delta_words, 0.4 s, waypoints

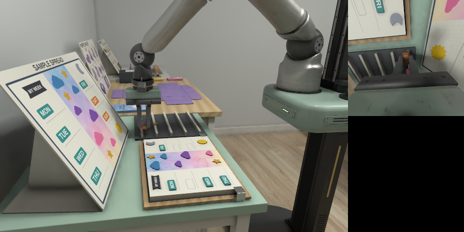R -98 304 790, -1 100 0, -99 -1 -16, 15. Base. Camera 356, 0 33 94, 100 -1 0

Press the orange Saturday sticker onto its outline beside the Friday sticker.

R right 65 up 9 near 70 tipaway 0 close 4
